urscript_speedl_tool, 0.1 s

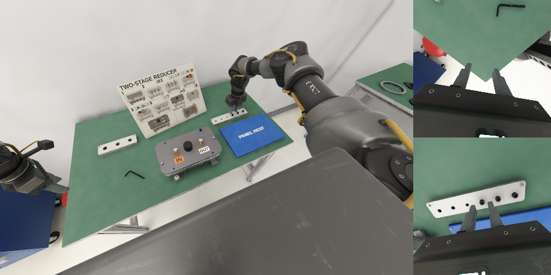R 167 611 623, 0 100 -1, 91 0 41, 27. L -496 473 133, 1 100 0, 81 0 -58, 48. Base. Camera 665, 0 82 57, 100 0 0

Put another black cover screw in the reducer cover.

speedl(in_tool([-0.001, 0.002, 0.059, 0.00, 0.00, 0.00]), a=5) # right
rq_move(193) # right
speedl(in_tool([0.000, 0.000, 0.000, 0.00, 0.00, 0.00]), a=5) # left
rq_move(145) # left
set_base([0.000, 0.000, 0.00])
